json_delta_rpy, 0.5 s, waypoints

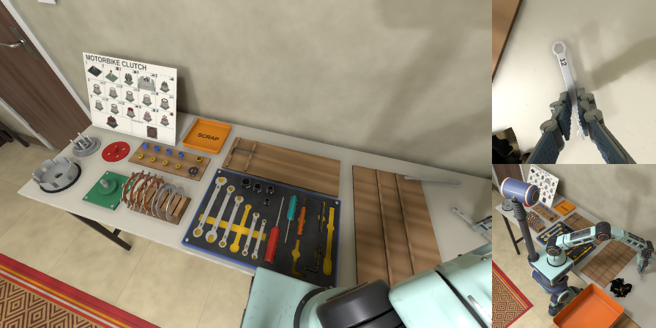R 443 -462 43, 0 0 -100, 71 -70 0, 10. Base. Camera -9 157 679, 58 18 -80, 30 -96 0

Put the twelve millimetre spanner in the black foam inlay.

{"arm": {"position": {"x": -12.4, "y": 68.4, "z": 49.7}, "rotation": {"roll": 0.0, "pitch": -0.2, "yaw": -2.6}, "grip": 0.00}, "base": {"forward": -0.2, "left": 0.0, "turn_left": 0.0}}
